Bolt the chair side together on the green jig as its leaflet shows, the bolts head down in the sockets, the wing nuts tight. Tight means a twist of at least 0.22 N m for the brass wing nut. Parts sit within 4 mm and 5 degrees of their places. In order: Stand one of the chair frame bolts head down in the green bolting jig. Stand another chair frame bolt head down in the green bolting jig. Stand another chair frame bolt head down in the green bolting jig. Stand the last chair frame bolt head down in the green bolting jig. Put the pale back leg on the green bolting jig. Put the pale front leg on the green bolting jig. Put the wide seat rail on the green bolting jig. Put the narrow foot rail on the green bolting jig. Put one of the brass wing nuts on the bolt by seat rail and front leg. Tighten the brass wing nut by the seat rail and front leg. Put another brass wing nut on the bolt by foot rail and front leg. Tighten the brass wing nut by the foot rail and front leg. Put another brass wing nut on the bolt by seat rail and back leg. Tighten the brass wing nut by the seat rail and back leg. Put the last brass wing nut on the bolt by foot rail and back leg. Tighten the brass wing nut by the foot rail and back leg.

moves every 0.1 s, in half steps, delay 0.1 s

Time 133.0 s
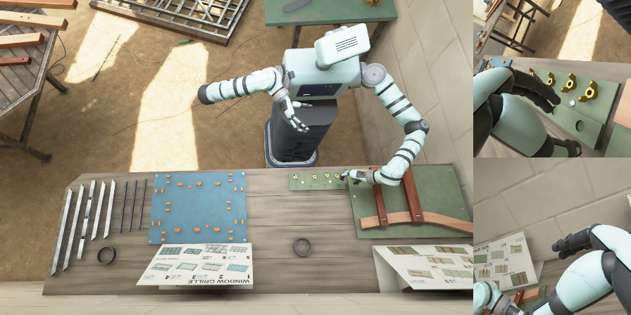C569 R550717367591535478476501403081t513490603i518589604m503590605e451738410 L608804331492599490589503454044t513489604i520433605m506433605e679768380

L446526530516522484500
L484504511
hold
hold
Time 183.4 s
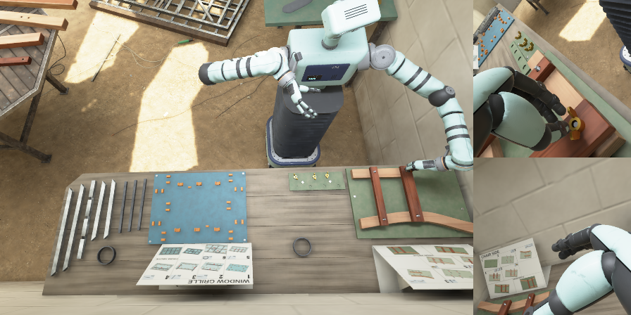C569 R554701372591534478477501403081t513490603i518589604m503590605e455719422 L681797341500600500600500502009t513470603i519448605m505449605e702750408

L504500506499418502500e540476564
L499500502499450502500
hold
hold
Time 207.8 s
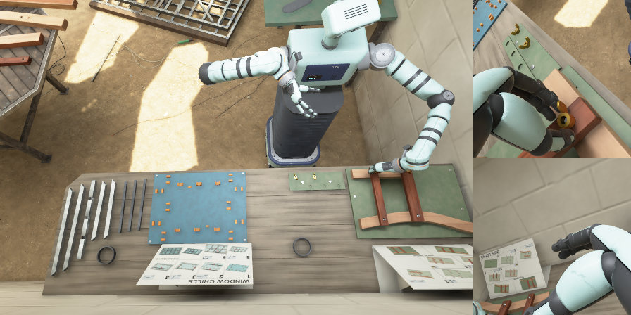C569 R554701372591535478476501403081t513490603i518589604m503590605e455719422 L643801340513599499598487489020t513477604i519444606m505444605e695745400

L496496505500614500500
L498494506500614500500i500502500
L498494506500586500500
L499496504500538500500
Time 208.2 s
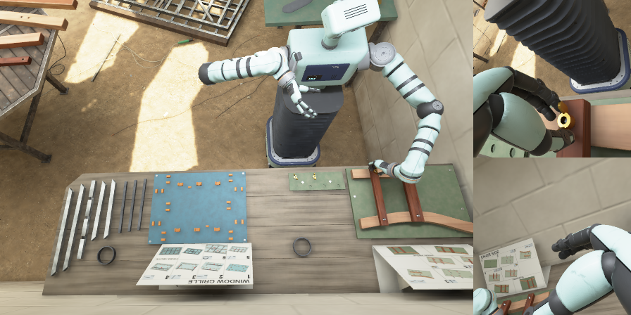C569 R554701372591535478476501403081t513490603i518589604m503590605e455719422 L643801340507599490558488420020t512477605i520444605m505444605e683746390

L501496503501510498500i500502500
L501496503
hold
Lt500499500
L500490500498470499500
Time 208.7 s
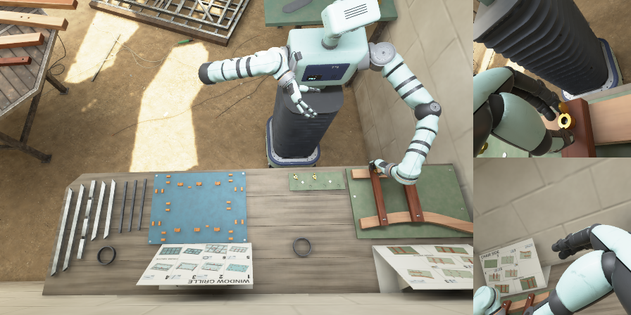C569 R554701372591534478477501403081t513490603i518589604m503590605e455719422 L642801340507599490550488414020t512477605i520445606m505444605e680746388

L500480500498422499500
L502472501499396502500
L504470499499390502500i500499500e559478543
L506478500499386502500t500501500e558474547
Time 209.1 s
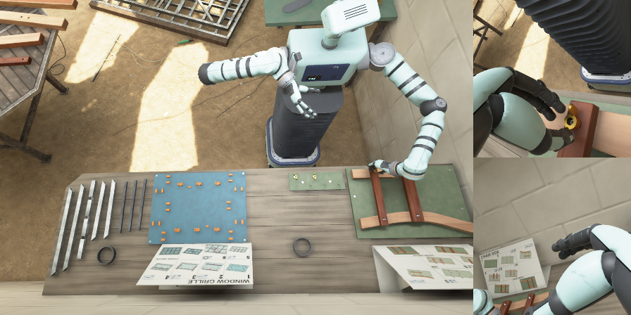C569 R554701372591534478477501403081t513490603i518589604m503590605e455719422 L642797340512599494584487448018t512476605i520446605m505444605e688745393

L504488499499386502500
L504496499497388501500i500499500
L504498501497388501500
L504496501499388502500
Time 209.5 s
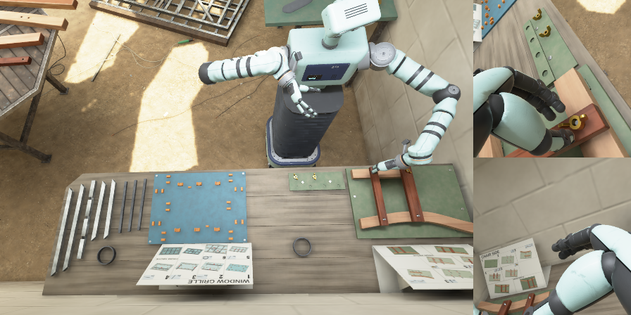C569 R554701373591534478477501403081t513490603i518589604m503590605e455719422 L644795340513599504594486531020t512477605i520445605m505444605e699739404

L503496503499388502500
L503496505497388501500
L503496505498388499500
L501496504498388499500
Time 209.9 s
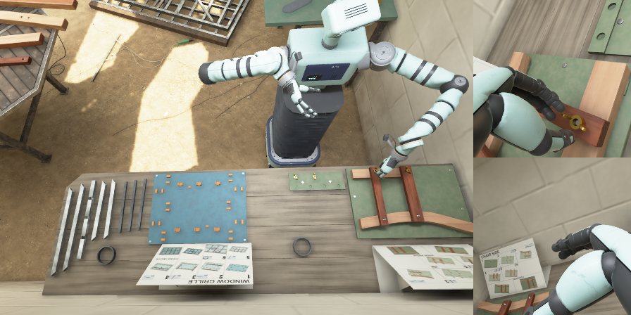C569 R554701372591534478477501403081t513490603i518589604m503590605e455719422 L644795340505599513538486591020t512477605i520444605m505444605e702732408

L501496504498386499500
L501496504499386497500
L500496506499388497500
L500510506499418497500
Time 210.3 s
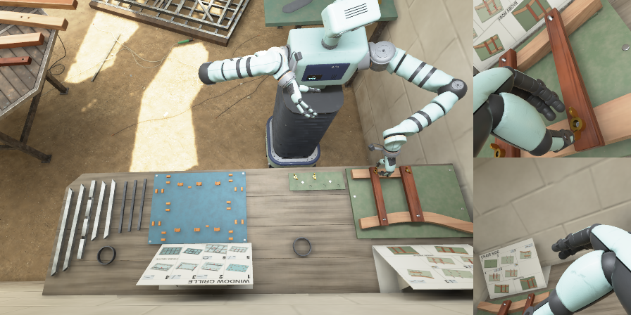C569 R554701372591535478476501403081t513490603i518589604m503590605e455719422 L644795341493599512455486588020t512477605i520444605m505444605e696729400

L499532504501466496500
L499532502501522498500e501520498
L503514499500576500500e533516528
L504500499500604500500
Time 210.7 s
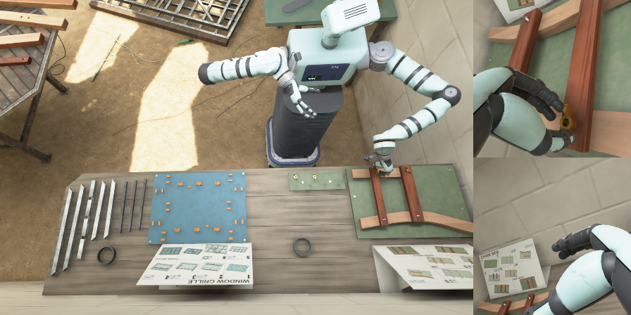C569 R553701372591534478477501403081t513490603i518589604m503590605e455719422 L644800341491599509432487572020t512477605i520444605m505444605e691731395

L502496501500612500500
L500496500500614500500
L498496499499616502500t499499500
L496496499499616502500
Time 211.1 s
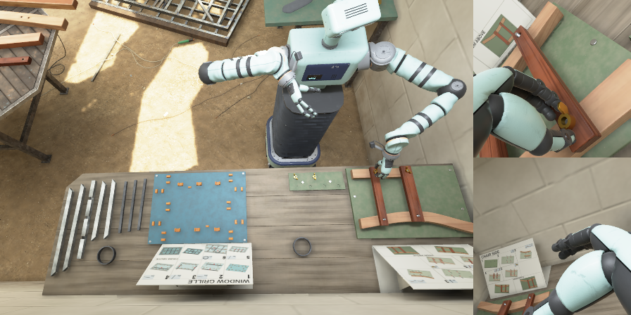C569 R554701373591534478477501403081t513490603i518589604m503590605e455719423 L644801341502599514506486599021t513478605i520443605m505444605e700733405

L496496499499614502500
L498496499499612502500i500502499
L496496501499614504500t499499499
L495496503499614502500i500502500
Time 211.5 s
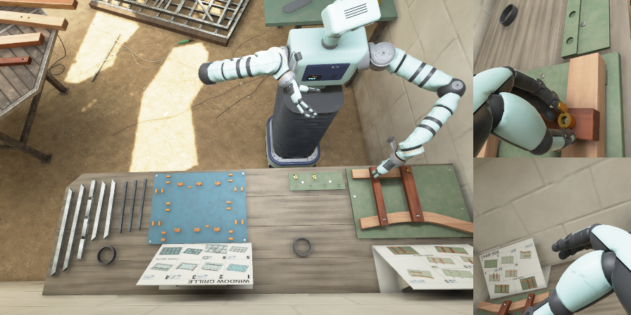C569 R554701372591534478477501403081t513490603i518589604m503590605e455719422 L644801340511599508579486560021t513477605i520443605m505444605e701736406

L497496503499614502500t498499499
L497494503501614503500
L496494505502616501500i499503500
L496496507500616500500e433506448
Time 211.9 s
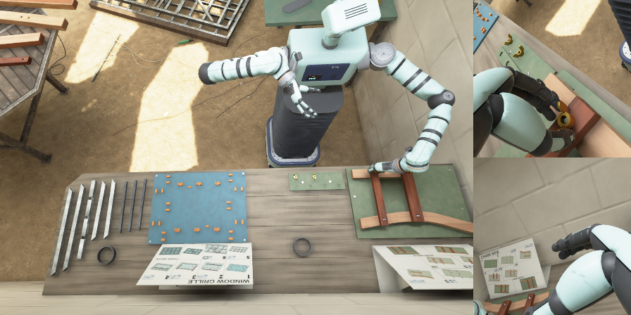C569 R554701372591535478476501403081t513490603i518589604m503590605e455719422 L643801340512599498597487479020t513477604i520443606m505444605e693744397

L498496506500614500500t499499500i500503499e435498455
L499494504500584500500
L499496502500538500500
hold
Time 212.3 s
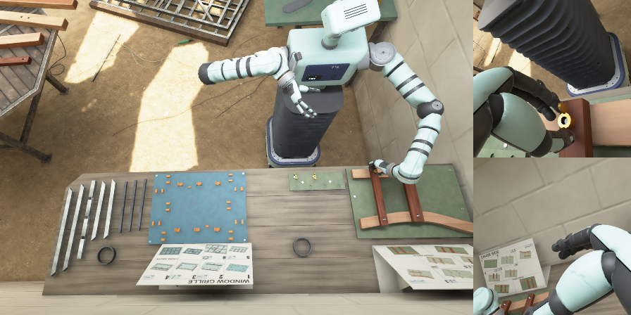C569 R554701372591534478476501403081t513490603i518589604m503590605e455719422 L643801340506599490554488417020t512477604i520445605m505444605e681744388

hold
L501496503t500499500
hold
L499490502500470500500
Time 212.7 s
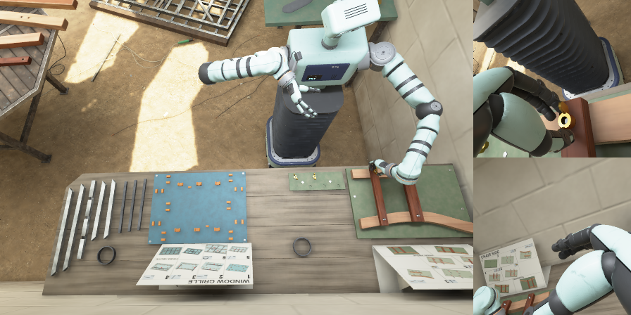C569 R554701373591534478477501403081t513490603i518589604m503590605e455719422 L642801340506599490551488415020t512477604i520445605m505444605e680744388

L500480500498424499500
L502474501498396499500i500499500
L504470499500388500500t500501500
L504476499499388502500e556474546
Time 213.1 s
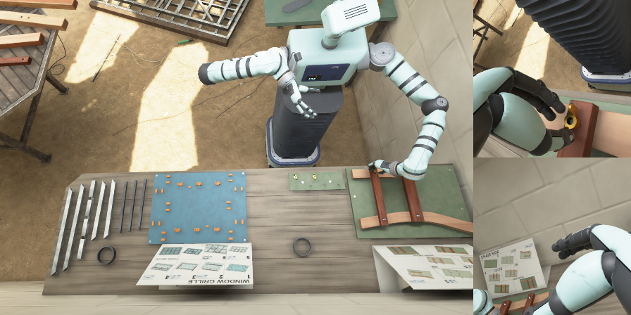C569 R554701372591534478477501403081t513490603i518589604m503590605e455719422 L642798340512599493585487448018t512476604i520446605m505444605e688743393

L504488499499388502500e550470546
L504496499499388502500
L504498501499386502500
L503498503497386501500
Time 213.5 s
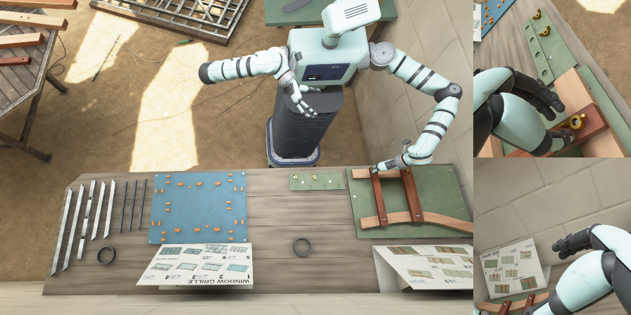C569 R554701372591534478477501403081t513490603i518589604m503590605e455719423 L644795340513599505594486531020t512477604i520445605m505444605e699736403

L503496505497388501500
L503496505497388501500
L501496504497388501500
L501496504498388499500
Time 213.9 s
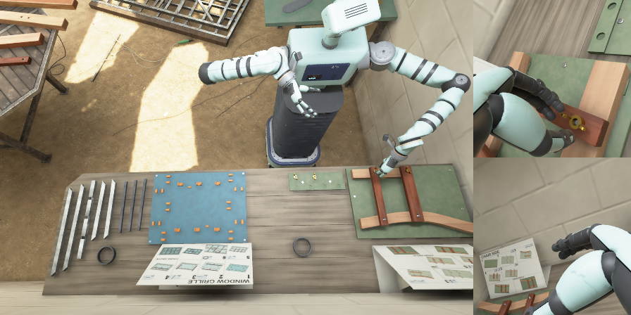C569 R554701373591534478477501403081t513490603i518589604m503590605e455719422 L644795341505599513538486592020t512477604i520445605m505444605e701729407

L501496504498388499500
L501496504499388497500
L501496504499388497500e442480447
L501510504499416497500
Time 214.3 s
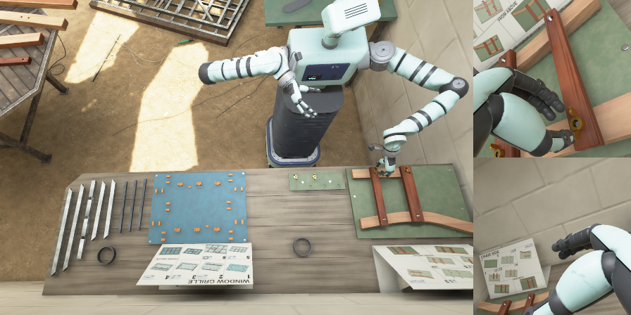C569 R554701372591535478476501403081t513490603i518589604m503590605e455719422 L644795341493599512455486588020t512477604i520445605m505444605e695727400

L499532504499464497500
L499532502501522498500
L502514501501576498500
L503500499500604500500
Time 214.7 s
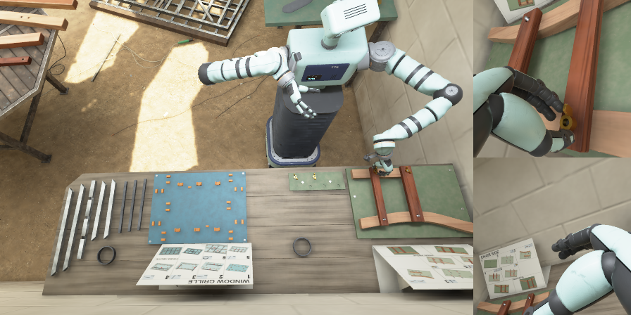C569 R553701372591534478477501403081t513490603i518589604m503590605e455719422 L644800341491599509432487572020t512477604i520445605m505444605e690728395

L503496499500612500500e546510545
L500496500499614502500
L498496499499614502500t499499500
L496496499499614502500
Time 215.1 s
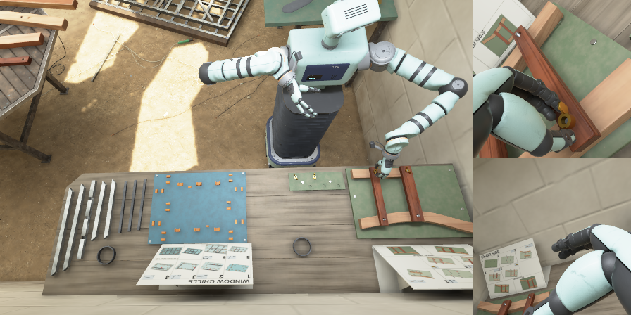C569 R554701373591535478477501403081t513490603i518589604m503590605e455719422 L644801341501599514506486599021t514478604i520444605m505444605e699730404

L496496499499614502500i500501500
L498496499499614502500
L497496501499614502500t498499500
L495496503499616502500
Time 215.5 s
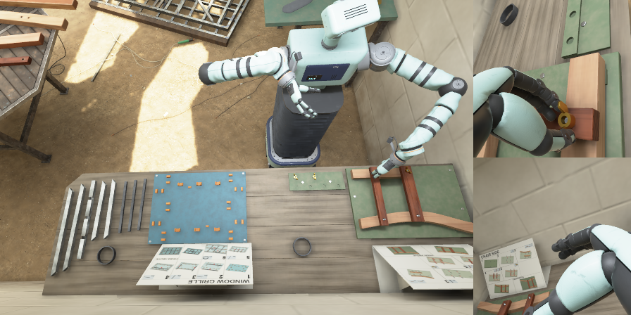C569 R554701372591534478477501403081t513490603i518589604m503590605e455719422 L644801340511599508579486560021t514477605i520443605m505444605e700734405

L495496503499614502500t498499500i500502500
L494496504501614503500
L496496505502614501500e437514447
L496496505500614500500i500502500
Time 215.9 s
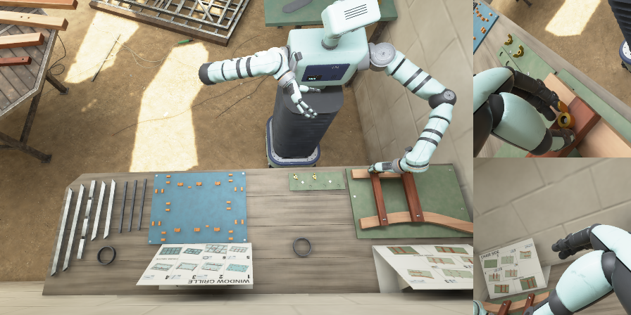C569 R554701372591535478476501403081t513490603i518589604m503590605e455719422 L643801340512599497597487478020t513477605i520444606m505444605e693742397

L498496506500614500500
L498496506500584500500i500502499
L499496504501538498500i500502499
Li500502499
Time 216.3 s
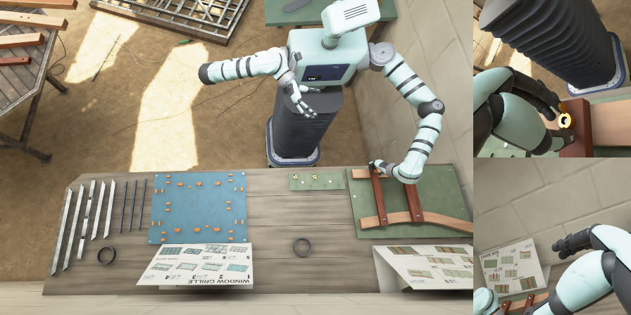C569 R554701372591534478476501403081t513490603i518589604m503590605e455719422 L642801340506599490555488417020t512477605i520444606m505444605e681743388

L501496503498502499500
hold
L501496503500500500500
L499490502500470500500
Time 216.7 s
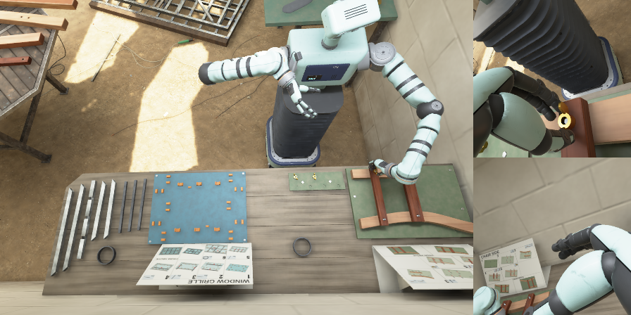C569 R554701372591535478477501403081t513490603i518589604m503590605e455719422 L642801340507599489551487415020t512477605i520445605m505444605e680743388

L500478500500424500500
L503472499500396500500e553478537
L504472499499390502500t501500500i500499500e559472545
L504478499499388502500
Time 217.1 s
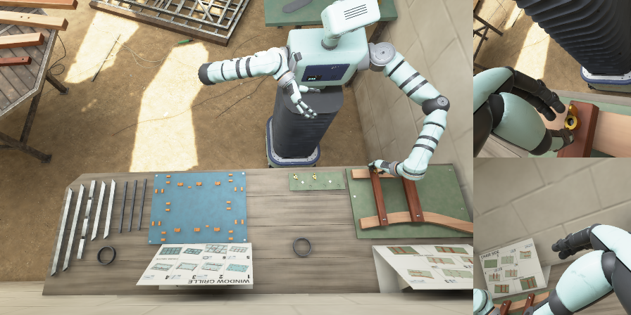C569 R554701372591534478477501403081t513490603i518589604m503590605e455719422 L642797340512599494585487448019t512477605i520446605m505444605e688741393

L504490499499386502500
L504496499499386502500
L504498501497388501500
L504496501497388501500
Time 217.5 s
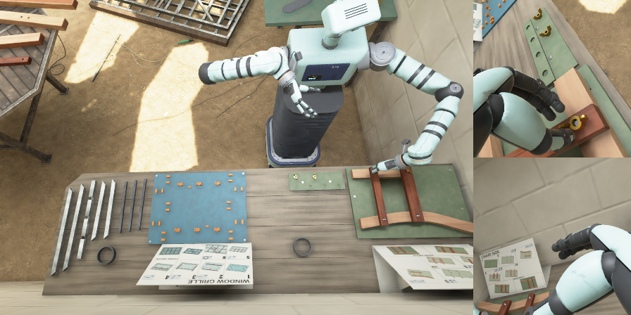C569 R554701373591534478477501403081t513490603i518589604m503590605e455719422 L644795340513599505594486531019t513477605i520445605m505444605e699734403

L505496504499388502500
L503496505499388502500
L503496505498388499500
L503496505498388499500e473482472
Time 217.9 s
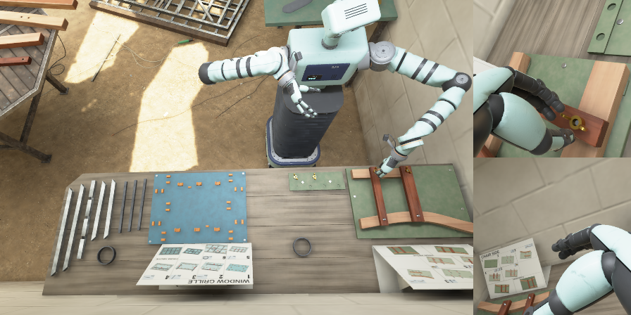C569 R554701373591534478477501403081t513490603i518589604m503590605e455719422 L644795340504599513538486592019t513477605i520445605m505444605e701727407

L501498504498386499500
L501496504499386497500
L501496504499388497500
L501510504499418496500
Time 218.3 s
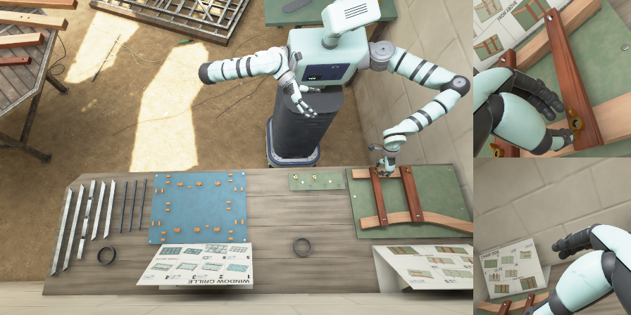C569 R554701372591535478476501403081t513490603i518589604m503590605e455719422 L644795341493599512455486588019t513477605i520445605m505444605e694724399

L499532504499464496500
L499532502501522498500
L503514499500576500500e535516527
L504500499500604500500
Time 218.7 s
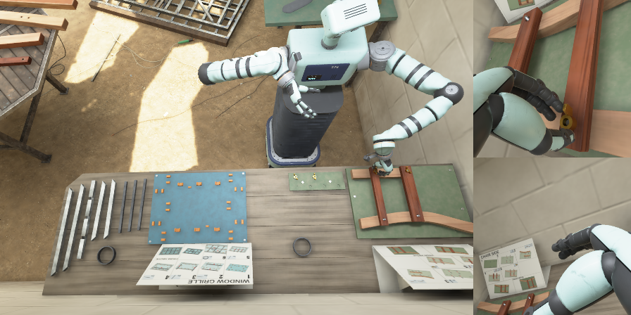C569 R553701372591534478477501403081t513490603i518589604m503590605e455719422 L644800341491599510432487572019t513477605i520445605m505444605e689725394

L502496501500614500500
L500496500499614502500
L498496499499614502500
L498496499499614502500i500501500
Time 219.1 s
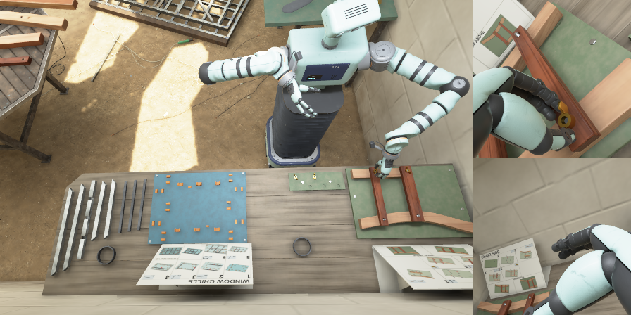C569 R554701373591535478477501403081t513490603i518589604m503590605e455719422 L644801341501599514506486599020t514477605i520444605m505444605e698727404

L496496499499610502500t498500499
L496496499497608501500
L497496501499612502500
L497496503501614503500t498500500i500501500
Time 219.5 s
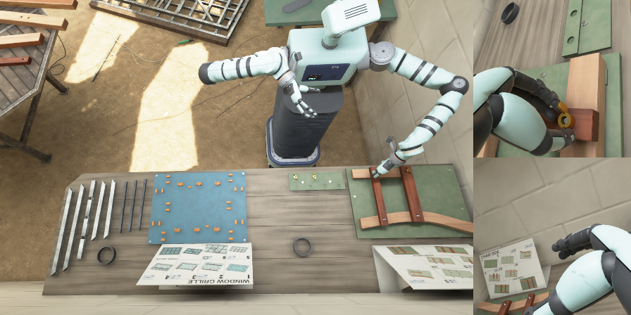C569 R554701372591534478477501403081t513490603i518589604m503590605e455719422 L644801340511599508578486561021t514477604i520444605m505444605e700731405

L495496503501614503500t499498500i500502500m500501500
L495496503499614502500t501493499i500504499m500503499
L496496505499614502500t501488497i499506498m500505498e441518449
L497496508500614500500t501491498
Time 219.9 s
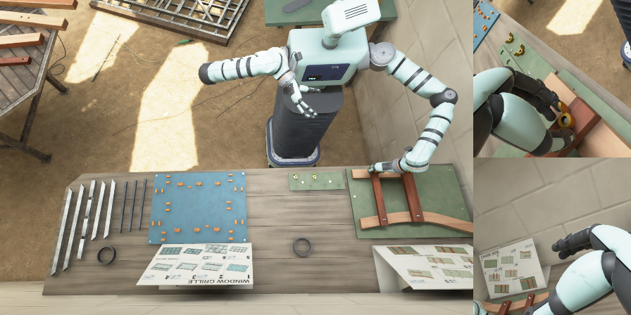C569 R554701372591535478476501403081t513490603i518589604m503590605e455719422 L643801340512599498597487480019t513476604i520444605m505445605e693740397

L498496506501614498500t500496499i499504499m500502500
L499496504501588498500t499501500i500502500m500499501
L499494504501542498500t498503500i501501500
Lt498503501i501500501m500498501
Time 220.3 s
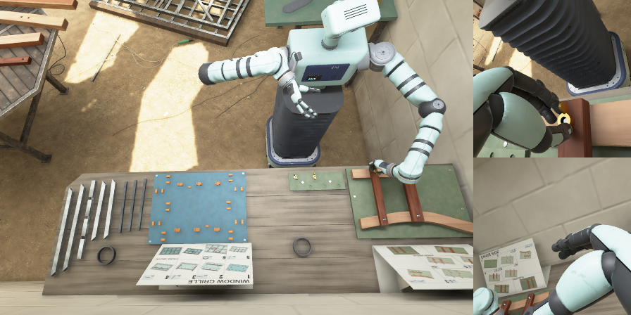C569 R554701372591534478476501403081t513490603i518589604m503590605e455719422 L643801340506599490554488417011t514471603i519446605m505448604e681742388

hold
Lt498502500
L500498500498474499500t499501500m500499500
L500498500498428499500t499501500i500500499
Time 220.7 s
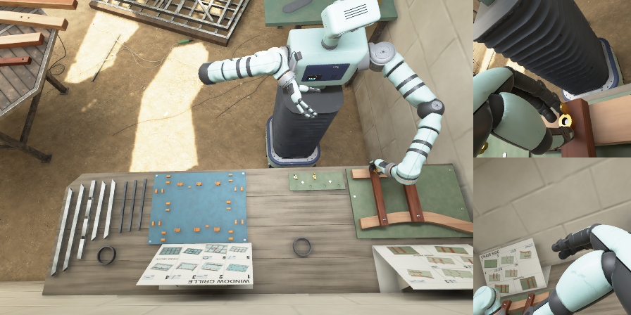C569 R554701373591534478477501403081t513490603i518589604m503590605e455719422 L642801341506599490550488414016t514475604i520446606m505447605e680742387

L502486501500398500500m500498500e552484534
L504464499499388502500t500502501i500498500e559466543
L504462499499388502500
L504478499499388502500
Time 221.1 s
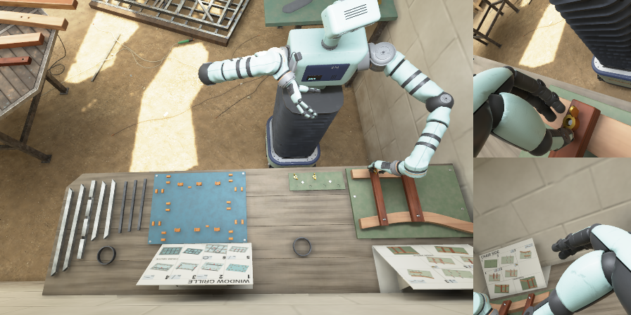C569 R554701372591534478477501403081t513490603i518589604m503590605e455719422 L643798340513599496593487466018t513476604i520446605m505445605e690738395

L504492499497386501500
L504496499497386501500
L504496501497388501500e516450527
L503496503497392501500
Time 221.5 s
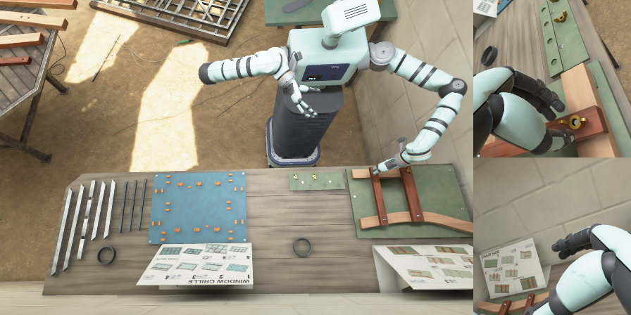C569 R554701372591534478477501403081t513490603i518589604m503590605e455719422 L644795340512599507586486549020t513477605i520444605m505445605e700731405

L503494505499392502500
L503496505499390502500
L501496504498388499500
L501496504499386497500
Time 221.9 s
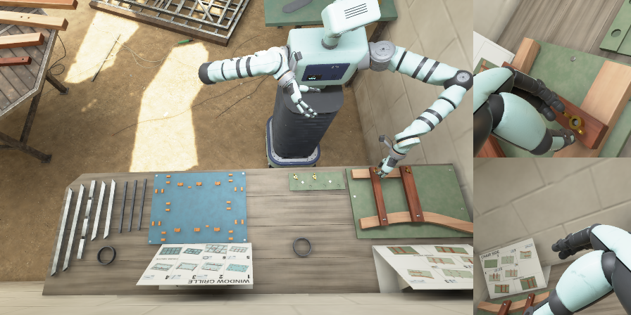C569 R554701373591534478477501403081t513490603i518589604m503590605e455719422 L644795341502599514522486597020t513477605i520444605m505445605e699723406

L501496504499386497500
L501494504499388497500
L501504504497410497500
L501526504499454497500
